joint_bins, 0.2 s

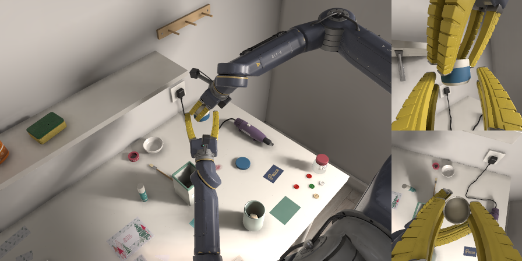R joints 95 17 -98 99 -142 86 -130, 674 25 319, 51 13 -85, 24 -97 0, 48. L joints 22 17 -36 98 -121 -5 -29, 681 20 283, 77 -55 33, -59 -81 0, 79. Camera 30 485 1068, 57 -38 -73, -61 -79 -6

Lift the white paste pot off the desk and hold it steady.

128 128 128 128 128 128 128 98 128 129 127 128 128 126 129 91
